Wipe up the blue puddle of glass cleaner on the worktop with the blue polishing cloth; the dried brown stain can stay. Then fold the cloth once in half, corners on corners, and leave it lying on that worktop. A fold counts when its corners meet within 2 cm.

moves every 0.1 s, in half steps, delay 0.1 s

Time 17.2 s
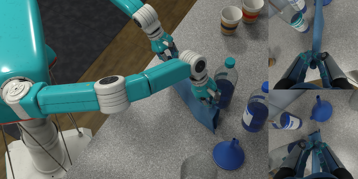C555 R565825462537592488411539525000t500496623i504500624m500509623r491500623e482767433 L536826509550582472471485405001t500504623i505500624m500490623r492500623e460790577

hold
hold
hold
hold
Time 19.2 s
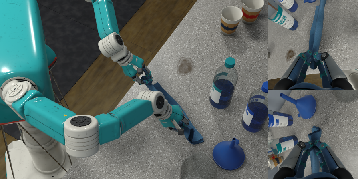C555 R539838447556583509420550532000t500496623i504500624m500508623r490500623e462765398 L510838493561577482479494403001t500504623i505500624m500490623r492500623e460791574

R452558474506498495500 L453556472487498500500
R457558477 L460556477489498502500
R463554479503498500500 L464554481490500503500
R469546481 L468546483490502503500
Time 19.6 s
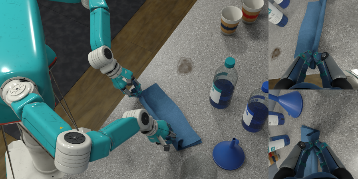C555 R530851441558580513421552533000t500496623i504500624m500508623r490500623e456771389 L501851488561576477481486403001t500504623i505500624m500490623r492500623e460799572

R474536485500500500500 L474534485493500502500
R478522489 L478520489496500502500
R483510492 L484510491496500502500
R491502496 L491502496497500500500
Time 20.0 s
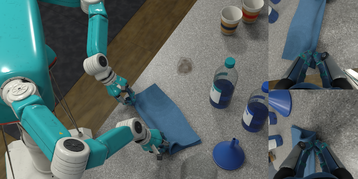C555 R525858438558580513421552533000t500496623i504500624m500508623r490500623e454775386 L496858485559576472480480404001t500504623i505500624m500490623r492500623e459805571

hold
hold
hold
Rt500527476i462500459m500461463r540500462 Lt500472476i462500461m500538465r538500463
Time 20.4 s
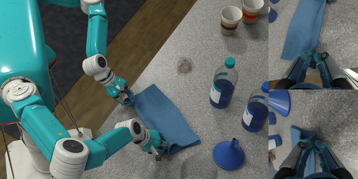C555 R524859438558580513421552533000t500496623i504500624m500508623r490500623e453775385 L495858484559576472480480404001t500504623i505500624m500490623r492500623e459806571

R498496499t500517485i472500474m500471476r530500475 Lt500482484i473500474m500528477r528500476
R498494499t500496496i498500492m500496494r505500493 L499494502t500504496i498500492m500505494r504500494
Rt500482500i519500498m500515500r486500499 Lt500521500i519500498m500486500r484500500
R497494500t500479502i523500500m500519501r483500500 L497494500i522500500m500483501r481500501
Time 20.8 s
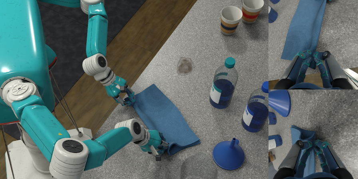C555 R524858438558580513421552533003t500493620i506500622m500510622r489500622e453775385 L495858484559576472480480404004t500506620i507500622m500489622r491500621e459805571

Rt500481503m500520502r482500501 Lt500518503i521500502m500482502r480500502
R497494500t500492501i511500501m500511501r490500501 L497494500t500507501i510500501m500491501r489500501
R496492499m500503500r497500500 L497492500m500497500r497500500
R491486498i501500500m500499500 L490486503m500501500r501500500
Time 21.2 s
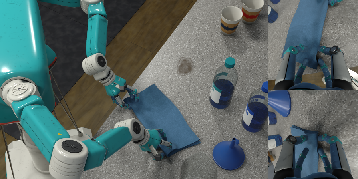C555 R524858438558580513421552533041t500473623i526500623m500528623r472500623e453775385 L495857485559576472480480404041t500527623i527500623m500472623r472500623e459805572

R485476496r501500500 L484476505
R481460496 L478462509
R476446495 L474448511
R475428496 L476430512
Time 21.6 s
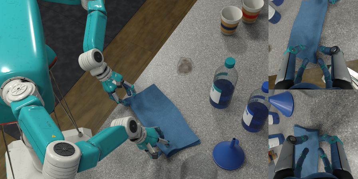C555 R520851437558580513421552533040t500473623i527500623m500527623r473500623e448774383 L491851486559576472480480404040t500527623i527500623m500473623r473500623e460802573

R478412496 L477414510
R481402496 L480404510
R485402496 L485402506
R493416500 L492416504
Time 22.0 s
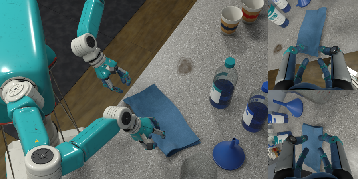C555 R516832436558580513421552533040t500473623i527500623m500527623r473500623e437773378 L487832488559575472481479404040t500527623i527500623m500473623r473500623e460792576

R498436499500502500500 L497436500
R500466500 L500466500
R500488500 L500488500
hold
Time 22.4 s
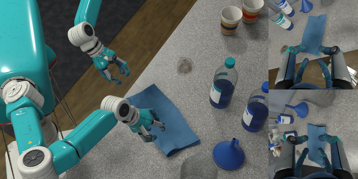C555 R515821436558581513421552533040t500473623i527500623m500527623r473500623e434772377 L486821489559576472481480404040t500527623i527500623m500473623r473500623e459784576

hold
hold
hold
hold
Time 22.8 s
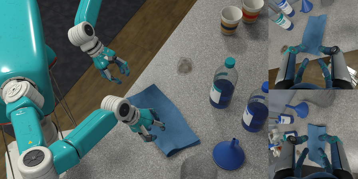C555 R515821436558580513421552533040t500473623i527500623m500527623r473500623e434772377 L486821489559576472481479404040t500527623i527500623m500473623r473500623e459784576

hold
hold
hold
hold
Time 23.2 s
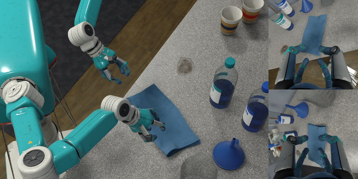C555 R515821436558580513421552533040t500473623i527500623m500527623r473500623e434772377 L486821489559576472481479404040t500527623i527500623m500473623r473500623e459784576

hold
hold
hold
hold
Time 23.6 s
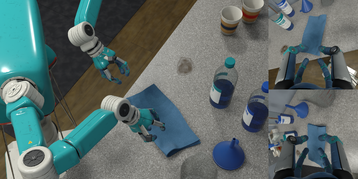C555 R515821436558580513421552533040t500473623i527500623m500527623r473500623e434772377 L486821489559576472481479404040t500527623i527500623m500473623r473500623e459784576

hold
hold
hold
hold
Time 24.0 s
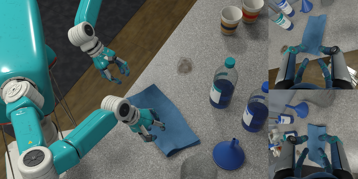C555 R515821436558580513421552533040t500473623i527500623m500527623r473500623e434772377 L486821489559576472481479404040t500527623i527500623m500473623r473500623e459784576

done
